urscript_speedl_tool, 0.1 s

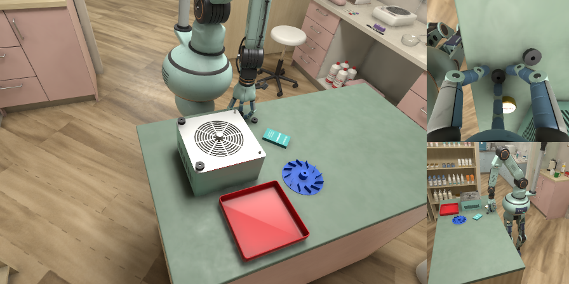R 160 685 796, 0 100 0, -11 0 -99, 35, tips 0 -26 146, 22 12 147, -22 13 146. Base. Camera 1560, 5 74 67, 100 -7 0

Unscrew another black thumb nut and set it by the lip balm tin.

speedl(in_tool([0.000, 0.000, 0.000, 0.00, 0.00, 0.00]), a=5)
rq_move(177)
set_thumb([0.000, -0.014, 0.000])
set_index([0.000, 0.000, 0.000])
set_middle([0.000, 0.000, 0.000])
set_base([0.000, 0.000, 0.00])
